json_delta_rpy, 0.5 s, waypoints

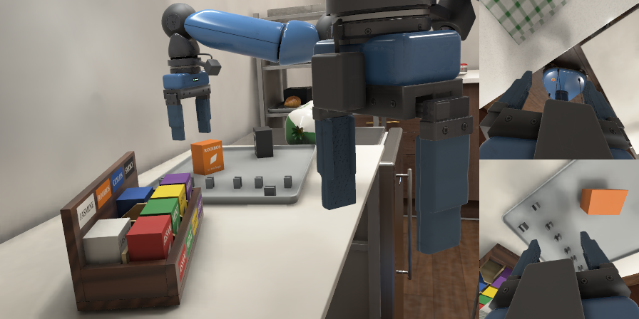R 469 -545 123, 0 0 -100, -86 -50 0, 75. L 562 156 165, 0 0 -100, 0 -100 0, 94. Base. Camera 787 418 287, -39 -89 -23, -91 42 -8

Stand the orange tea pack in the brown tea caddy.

{"right": {"position": {"x": -60.3, "y": -83.4, "z": -9.4}, "rotation": {"roll": -0.1, "pitch": 0.2, "yaw": -10.7}}, "left": {"position": {"x": 0.1, "y": 0.1, "z": -0.1}}, "base": {"forward": -0.1, "left": 0.1, "turn_left": 0.0}}
